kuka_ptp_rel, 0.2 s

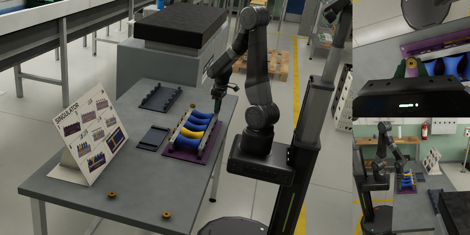R joints 35 26 115 0 39 155, 296 -242 89, 0 0 -100, 16 99 0, 29. Torso joints 484. Base. Camera 86 1586 916, 21 -87 -44, -96 -27 9

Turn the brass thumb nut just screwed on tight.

PTP_REL {A1 -0.01, A2 0.04, A3 -0.03, A4 -0.02, A5 0.07, A6 7.24}
GRIP(44.1)
